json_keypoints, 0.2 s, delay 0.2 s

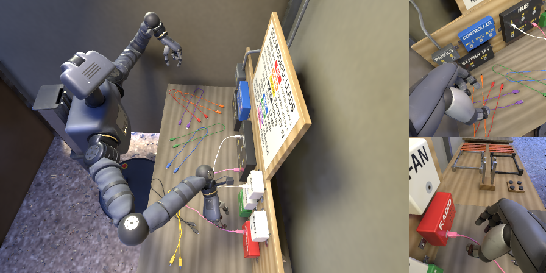R 533 -486 180, 52 -21 -83, -38 -92 -1, 24, tips 15 20 124, 15 74 125, 6 43 74, -10 40 66, -22 39 59. L 387 286 363, -7 -25 -97, -96 27 0, 24, tips 15 -20 125, 16 -74 126, 6 -44 74, -10 -41 66, -21 -39 60. Base. Camera 371 -689 1116, 12 55 -83, 99 -15 5
{"right": {"points": [470.4, -460.8, 279.4, 541.3, -465.4, 180.2, 524.4, -506.0, 179.8], "thumb": [14.5, 19.5, 124.3], "index": [15.3, 73.8, 125.4], "middle": [6.3, 43.2, 74.0], "ring": [-10.0, 40.2, 65.8], "little": [-21.6, 38.8, 59.5]}, "left": {"points": [395.7, 315.8, 478.6, 365.9, 291.6, 362.8, 408.4, 279.8, 362.7], "thumb": [15.4, -19.7, 124.7], "index": [15.6, -73.8, 125.8], "middle": [6.5, -43.9, 74.1], "ring": [-9.9, -40.6, 65.5], "little": [-21.4, -38.7, 59.9]}, "base": [0.0, 0.0, 0.000]}

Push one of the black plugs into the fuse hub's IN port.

{"right": {"points": [377.5, -389.6, 268.4, 447.1, -411.0, 170.4, 421.2, -447.1, 170.0], "thumb": [13.9, 19.9, 123.9], "index": [15.2, 73.5, 125.4], "middle": [6.3, 43.2, 73.9], "little": [-21.3, 38.7, 59.4]}, "left": {"points": [395.9, 315.9, 478.5, 366.1, 291.7, 362.7, 408.8, 279.9, 362.6], "thumb": [15.3, -18.9, 124.7], "index": [15.5, -73.7, 125.8], "middle": [6.5, -43.9, 74.2], "ring": [-9.9, -40.7, 65.2], "little": [-21.2, -38.7, 59.9]}}
